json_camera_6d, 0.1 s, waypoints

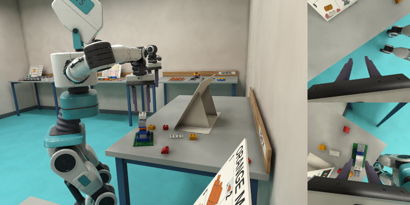R -54 32 1002, 5 97 23, -100 5 1, 48. L 0 -120 1528, 5 97 22, -74 18 -65, 48. Base. Camera 411, -5 -97 -22
{"right": {"position": [-0.054, 0.032, 1.002], "rotation": [0.005, 0.225, -0.974, -0.999, 0.050, 0.007], "gripper": 0.048}, "left": {"position": [0.000, -0.120, 1.528], "rotation": [0.676, 0.134, -0.725, -0.735, 0.185, -0.652], "gripper": 0.048}, "base": [0.000, 0.000, 0.000]}

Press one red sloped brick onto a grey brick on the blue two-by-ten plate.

{"right": {"position": [-0.047, 0.040, 0.953], "rotation": [0.004, 0.223, -0.975, -0.999, 0.044, 0.006], "gripper": 0.048}, "left": {"position": [0.000, -0.120, 1.528], "rotation": [0.677, 0.130, -0.725, -0.735, 0.186, -0.653], "gripper": 0.048}, "base": [0.000, 0.000, 0.000]}
